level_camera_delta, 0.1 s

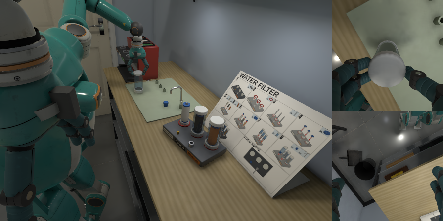R -132 221 163, 0 100 0, 4 0 100, 126, tips 0 -75 146, 12 74 147, -12 74 147. L -141 435 1026, 0 100 0, 100 0 -6, 43, tips 0 30 145, 12 -31 146, -12 -29 146. Base. Camera 571, 3 56 83, 100 -5 0

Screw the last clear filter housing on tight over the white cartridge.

R500500500 L500494500500500500485t500476491i500521494m500519494
